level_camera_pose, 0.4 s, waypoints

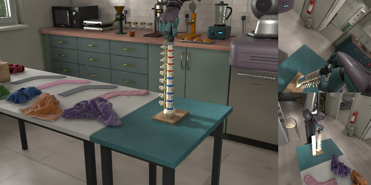R 128 207 1304, 0 100 0, -51 0 -86, 14, tips 17 26 106, 17 67 108, 7 43 75, -10 40 66, -21 39 59. Base. Camera 561, 0 32 95, 100 1 0
R532552576500600500449500414014t500500500i500500500m500500500r500500500l500500500 B500500500

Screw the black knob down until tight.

R532552576500600500449500414000t501506498i502491497m500500495r500500495l500500497
